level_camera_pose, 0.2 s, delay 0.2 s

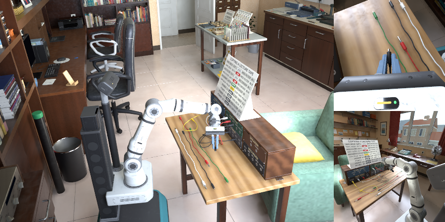R 219 1035 1466, -6 77 -63, -99 0 10, 10. Camera 1862, -3 47 88, 100 7 0
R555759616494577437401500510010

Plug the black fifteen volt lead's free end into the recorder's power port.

R556756615514577438402500479000
